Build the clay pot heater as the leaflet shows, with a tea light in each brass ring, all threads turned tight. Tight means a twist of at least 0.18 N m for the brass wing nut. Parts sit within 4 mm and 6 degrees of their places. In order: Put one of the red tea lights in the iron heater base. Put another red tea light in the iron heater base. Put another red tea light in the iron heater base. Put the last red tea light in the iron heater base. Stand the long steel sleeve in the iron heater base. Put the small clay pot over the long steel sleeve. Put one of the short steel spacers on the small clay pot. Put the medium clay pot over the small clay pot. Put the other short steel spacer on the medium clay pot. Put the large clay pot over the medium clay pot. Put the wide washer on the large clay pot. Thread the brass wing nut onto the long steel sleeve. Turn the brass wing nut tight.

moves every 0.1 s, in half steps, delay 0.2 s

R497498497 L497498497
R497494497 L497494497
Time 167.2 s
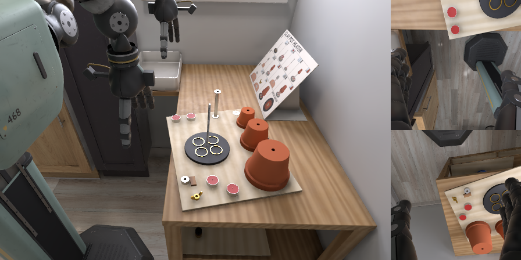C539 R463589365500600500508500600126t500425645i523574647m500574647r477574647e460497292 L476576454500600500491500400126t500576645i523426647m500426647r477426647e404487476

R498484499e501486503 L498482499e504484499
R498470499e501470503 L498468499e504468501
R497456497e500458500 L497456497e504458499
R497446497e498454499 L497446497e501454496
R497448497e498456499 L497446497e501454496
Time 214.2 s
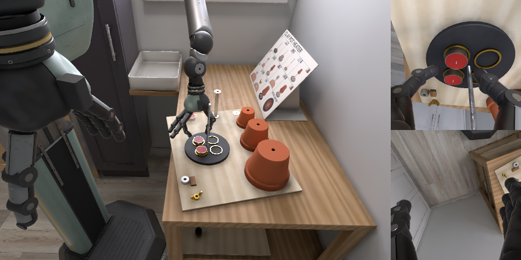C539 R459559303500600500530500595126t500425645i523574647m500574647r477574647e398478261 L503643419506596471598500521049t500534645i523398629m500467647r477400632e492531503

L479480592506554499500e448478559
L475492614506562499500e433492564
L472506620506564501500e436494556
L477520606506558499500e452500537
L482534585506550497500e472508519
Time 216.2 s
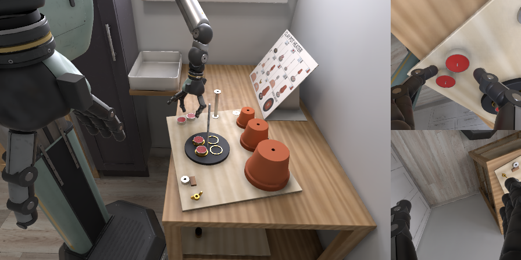C539 R459559303500600500530500595126t500425645i523574647m500574647r477574647e398477261 L496649459488598483582500443050t500535645i523398629m500467647r477398629e475529519

L498508500t500498500m500502500
L498508500t500495500m500505500
L498510500t500491500m500509500
L498510500t500489500m500511500
L498508500t500496499i500501501m500505499r500500501
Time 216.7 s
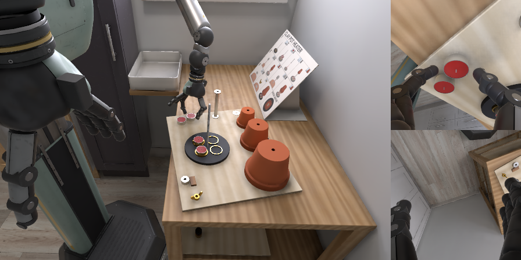C539 R459559303500600500530500595126t500425645i523574647m500574647r477574647e398477261 L496652459488598483582500443045t500532645i523398629m500469647r477398629e476531518

Lt500499500i500499500m500501500r500499500
Lt500496499i500501501m500508498r500502501
L498500500t500490498i500505504m500515496r500504504
Lt500486496i500506505m500521493r500506505
L498496500i500506505m500519493r500506505
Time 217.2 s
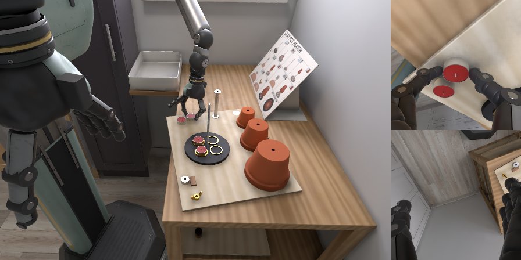C539 R459559303500600500530500595126t500425645i523574647m500574647r477574647e398477261 L496654459488598483582500443034t500527645i523398629m500475647r477399630e477531517

L498480500500502500500t500486496i500506505m500520493r500506505
L503462494i500506505r500506505
L510442479500506500500i500507505r500507505
L518432460500512500500t500487496i500507504
L533442433500516500500i500507504
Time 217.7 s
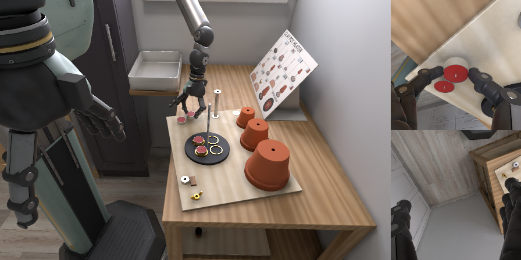C539 R459559303500600500530500595126t500425645i523574647m500574647r477574647e398477261 L497648458488598483581500442032t500526645i523407637m500476646r477407637e476529518

L545460410500518500500i500507504r500504502e577490433
L552484399500520500500i500507504r500504502
L557502395502522500500i500506503r500504502
L548516404502520500500r500505502
L541520416500518500500i500503501r500505502
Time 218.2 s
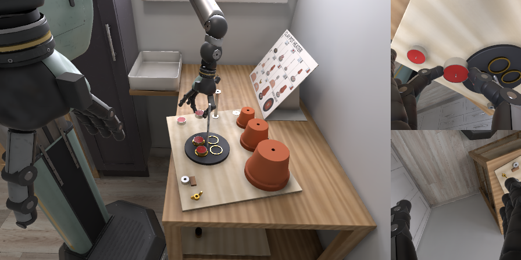C539 R459559303500600500530500595126t500425645i523574647m500574647r477574647e399477261 L508638437485598485571500430032t500526645i523417643m500476646r477415642e494528501

L526522444498514500500i500503501r500505502
L515520467498510500500r500504502
L507512487
hold
L498500500500500498500
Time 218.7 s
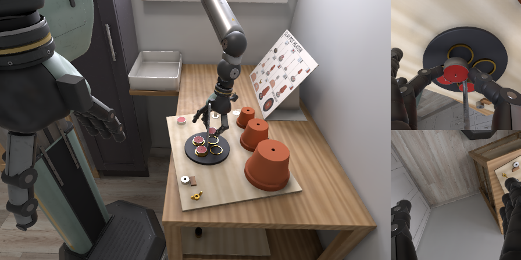C539 R459559303500600500530500595126t500425645i523574647m500574647r477574647e398477261 L517644420483598488561501421032t500526645i523422645m500476646r477421645e503531485

hold
hold
L500510502
L500522502
L500524502
